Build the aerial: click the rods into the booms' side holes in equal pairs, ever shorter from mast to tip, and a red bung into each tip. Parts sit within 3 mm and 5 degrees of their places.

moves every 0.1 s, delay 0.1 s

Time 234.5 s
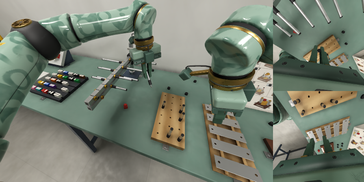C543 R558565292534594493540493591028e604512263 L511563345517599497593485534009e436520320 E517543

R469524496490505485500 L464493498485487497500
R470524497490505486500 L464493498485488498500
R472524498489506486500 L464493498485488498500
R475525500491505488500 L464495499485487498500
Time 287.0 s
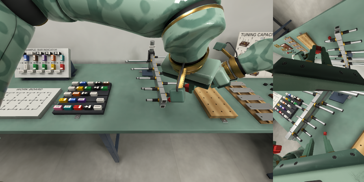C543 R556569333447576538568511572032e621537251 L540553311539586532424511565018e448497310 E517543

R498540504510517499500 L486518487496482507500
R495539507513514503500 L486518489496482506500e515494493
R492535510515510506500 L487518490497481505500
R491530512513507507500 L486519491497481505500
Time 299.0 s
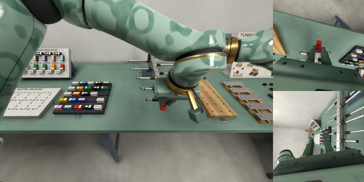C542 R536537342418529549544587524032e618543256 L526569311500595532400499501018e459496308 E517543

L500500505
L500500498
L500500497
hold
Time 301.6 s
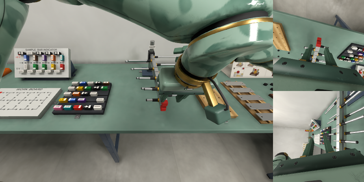C543 R536537341417529549544587523032e618542255 L527558305500594535400500500039e459489301 E517543

done
